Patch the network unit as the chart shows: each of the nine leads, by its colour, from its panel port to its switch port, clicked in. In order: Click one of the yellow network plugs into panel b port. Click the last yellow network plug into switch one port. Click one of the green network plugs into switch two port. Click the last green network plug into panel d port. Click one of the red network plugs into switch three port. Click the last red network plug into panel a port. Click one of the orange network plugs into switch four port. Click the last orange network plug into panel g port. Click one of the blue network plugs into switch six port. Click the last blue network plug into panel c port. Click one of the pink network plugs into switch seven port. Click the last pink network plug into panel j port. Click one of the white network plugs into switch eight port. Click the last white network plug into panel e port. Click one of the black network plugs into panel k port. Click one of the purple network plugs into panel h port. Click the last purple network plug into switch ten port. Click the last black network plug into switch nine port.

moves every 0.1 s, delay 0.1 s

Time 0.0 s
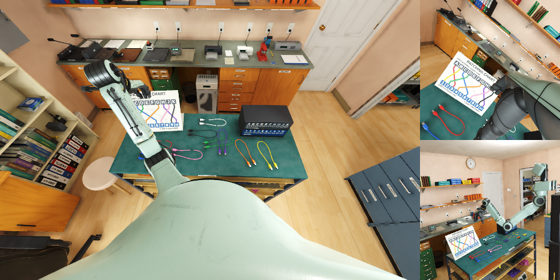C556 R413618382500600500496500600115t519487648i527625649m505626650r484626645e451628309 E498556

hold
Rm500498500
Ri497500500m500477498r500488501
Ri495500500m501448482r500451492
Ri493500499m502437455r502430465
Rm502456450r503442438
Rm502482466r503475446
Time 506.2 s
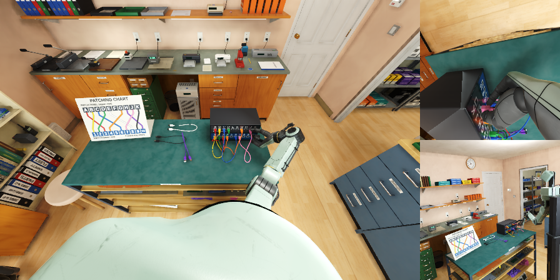C552 R568672400431513571500599483003t519540648i521574650m508552589r487548579e550640296 E530552

Rt500503500
Rt500503500
Rt500503500
Rt500503500
Rt500503500
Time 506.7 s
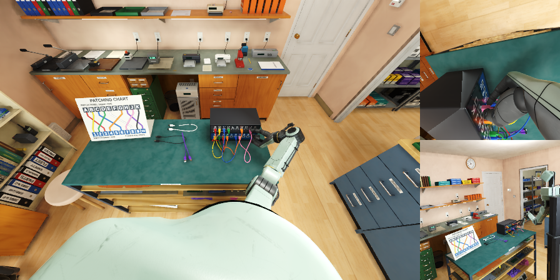C552 R568672400431513571500599483000t520545648i521575650m508552590r487548579e550640296 E530552

Rt500507498i501491498m500500499
Rt502519493i503478493m500500496r500500497
Rt504529486i506468486r500500496
Rt504530486i506469486m500500496
Rt504531486i506468486m500500496r500500497
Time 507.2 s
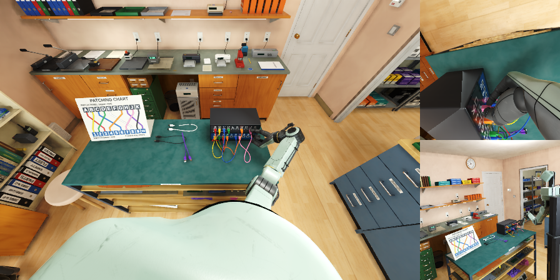C552 R568672400431513571500599483000t520547648i521572650m508553586r487548576e550640296 E530552

Rm500500496r500500497
Ri506469486m500500496r500500497
Rm500500496r500501497
Rm500500496r500501497
R499499501499500500500
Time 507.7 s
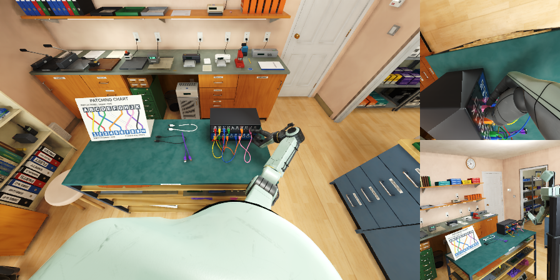C552 R568672400431513571500599483000t519547648i521572650m508553579r487549571e550640296 E530552

R499499503496500500500m500501497r500501497
R499498505494500500500
R499498507494500500500
R497498508494502500500r499502499
R495499508495506499500
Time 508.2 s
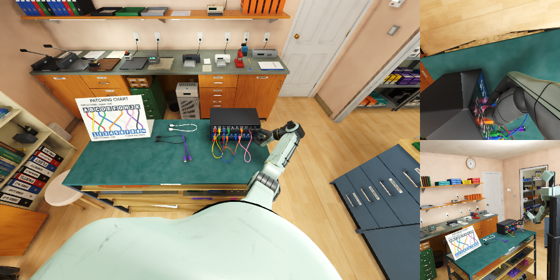C552 R568671402431518570500597474000t518548648i521572650m508554576r487550568e551637300 E530552

R495500509495506499500
R497499510494499500500t507529486i506468485
R500498511494492501500
R501499512495489502500t508528487
R500499510498492501500
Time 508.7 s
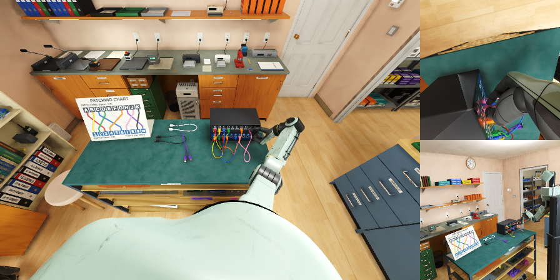C552 R568671404429525566500593464000t516551646i522574650m508554576r486552567e552632305 E530552

R497500507500501499500t511525489i506466485
R494501504502508497500
R492501503503510497500
R493501503502507499500
R497500504500499501500
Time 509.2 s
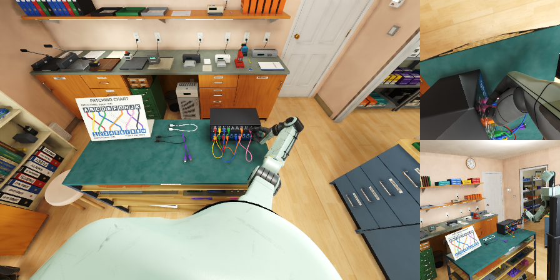C552 R568671404435526571500594465000t516550647i521573650m508554576r486552567e551634304 E530552

R500500506498492502500
R501501507498490502500
R500501506499493501500t511526488
R497501504500501499500
R494500503501508498500
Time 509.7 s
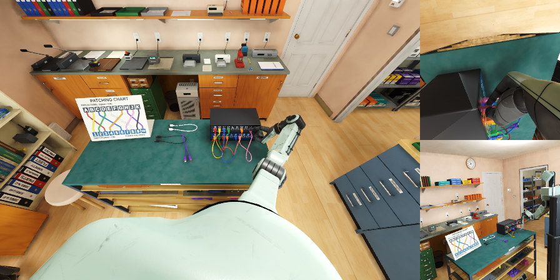C552 R568671404427526563501593463000t516550646i521574650m508554576r486552567e555626309 E530552

R492500502502510498500
R493500503502507498500t512526488i506467485
R496501505500499500500
R499501506499494502500
R499501506500495501500i505466484
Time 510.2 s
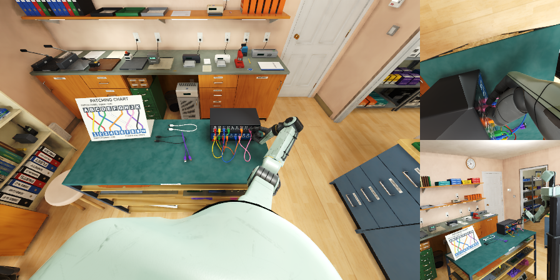C552 R568671404433526569500593464000t517550646i523574650m508554576r486552567e551634304 E530552

R498501505500498500500
hold
Rt513526488i506467485
hold
hold
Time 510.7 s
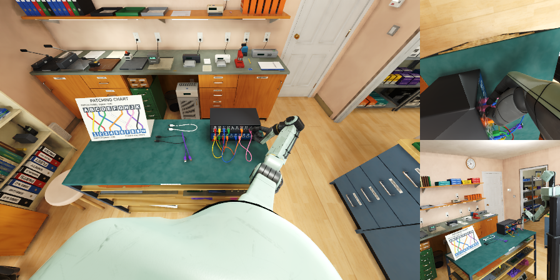C552 R568671404431526567500593464000t517550647i521573650m508554576r486552567e552631306 E530552

hold
hold
R497501506501500500500
R497501506502500500500
R496501506503503500500
R495501506503504499500
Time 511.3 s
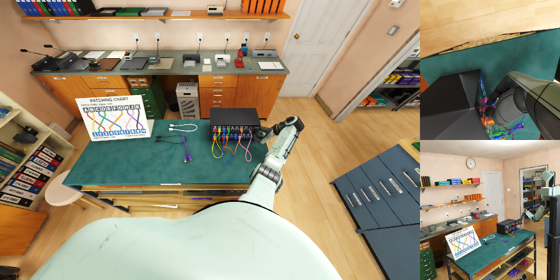C552 R568671404431525568500594465000t517550647i521573650m508554576r486552567e552632306 E530552

R496501506503501500500
R498502507502496501500
R501501509501491501500
R502500509500490501500t514526488
R499499507501499500500
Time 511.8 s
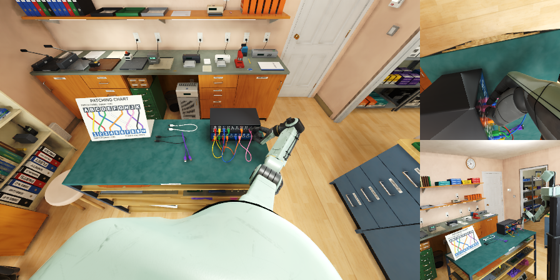C552 R568671405428522566501595469000t517550647i521574650m508554576r486552567e554630306 E530552

R495499506502508499500
R492501505503512498500t506527487
R492502505503511498500
R495501507501502500500
R498500508499493501500
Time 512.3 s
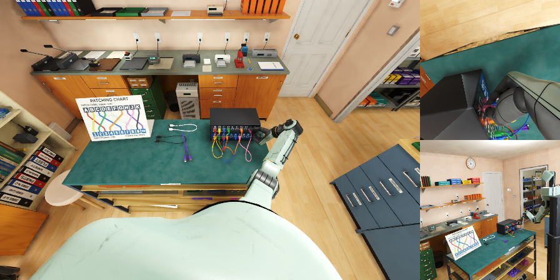C552 R568671405436522574499596471000t516550646i521574650m508554576r486552567e549638301 E530552

R499500508500493501500
hold
hold
hold
hold
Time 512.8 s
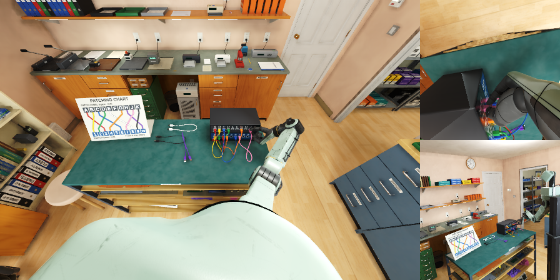C552 R568671405430521569500596471000t515551646i521574650m508554576r486552567e552633304 E530552

R496500506500500500500
hold
hold
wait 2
R497500507
hold
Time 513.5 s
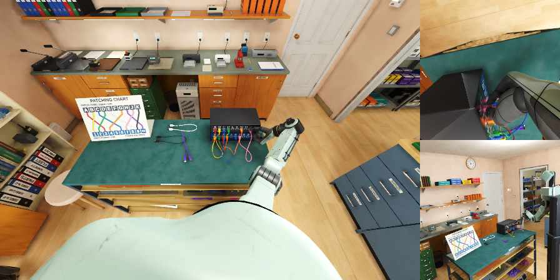C552 R568671405431522569500595470000t515551646i521574650m508554576r486552567e552633304 E530552

hold
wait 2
R497500504503500500500
R498501501505500500500
R499501498505500500500
R499501496505500500500
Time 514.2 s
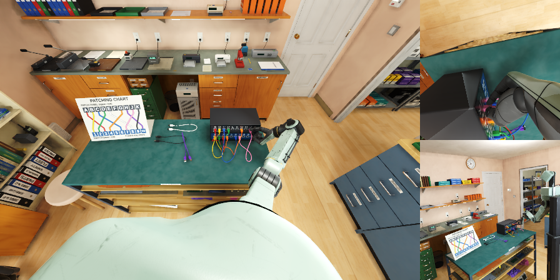C552 R568671404430520569500596473000t516550646i521573650m508554576r486552567e552635302 E530552

hold
R500499498
R500499498501500500500
hold
R500500498
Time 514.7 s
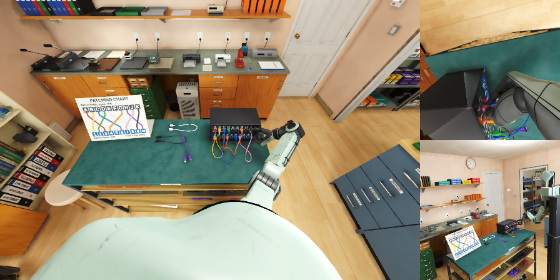C552 R568671403431516570500597478000t517549647i521573650m508554576r486552567e551637299 E530552

Rt505529487
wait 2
Rt502515494i503483494
Rt500500499i500499500
Rt500499500i500501500
hold
Rt501500500i500500499
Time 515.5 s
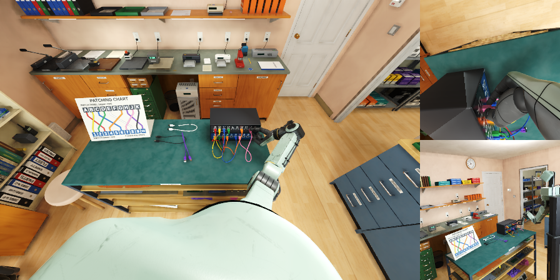C552 R568671403431516570500598478000t517547647i521575650m508554576r486552567e551637299 E530552

Ri500500499
Rt500497500i499503500
Rt500497499i499503500
hold
Rt501494501i500499500m500499506r500498505
Rt501494502m500499505r501497508
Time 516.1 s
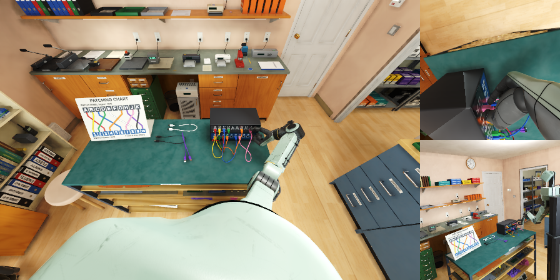C552 R568671403431516570500598478003t517544646i520578650m508554576r486552567e551637299 E530552

Rt501495502i500498500m500499509r501497508
R502499498t501497501i500498500r500499506
R506498494m499501505r500500504
R511497489t501499500m499500503r500500503
R514496485m500500503
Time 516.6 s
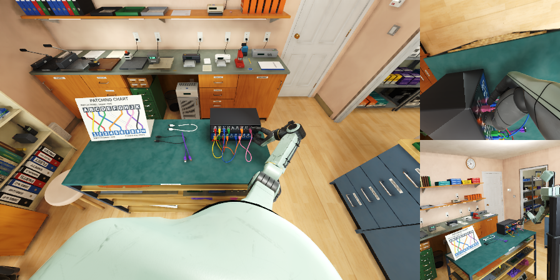C552 R570671401431516570500598478008t519537649i521577650m508552586r486549578e552637299 E530552

R516496484
R516497484
R514497486m500500501
R511497489
R507498493
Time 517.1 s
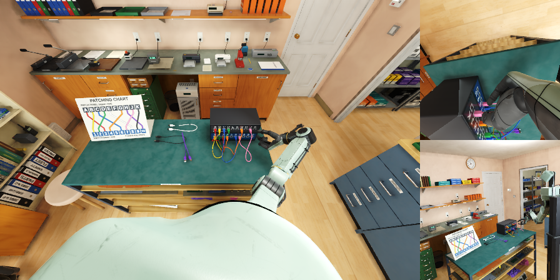C552 R578669393431516570500598478008t519537649i521576650m508552589r487548579e555638295 E530552

R503499497
hold
hold
R495495503501498499500
R489488505503496497500
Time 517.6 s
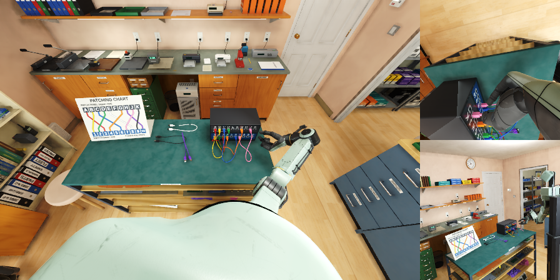C552 R580668391431516570500598478008t519537649i521576650m508552589r487548579e556638294 E530552

R483483507505495495500
R479480509507493494500
R474477510508491492500
R470476511509490491500
R467477512510489491500
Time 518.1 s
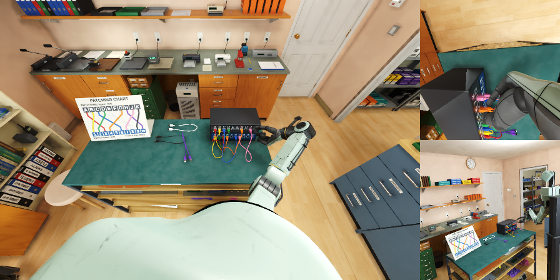C552 R569659395425517563513599489008t519537649i521576650m508552589r487548579e551640296 E530552

R467479512511489491500
R466481511511489491500
R466484511511489492500
R466486512511490492500
R465487513512490491500
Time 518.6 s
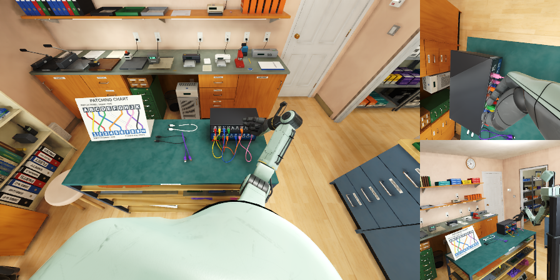C552 R550648401416520550530594513008t519537649i521576650m508552589r487548579e543642299 E530552

R465489512512490491500
R465490512512491491500
R465492512512491492500
R465493512513491492500
R464492513513491492500
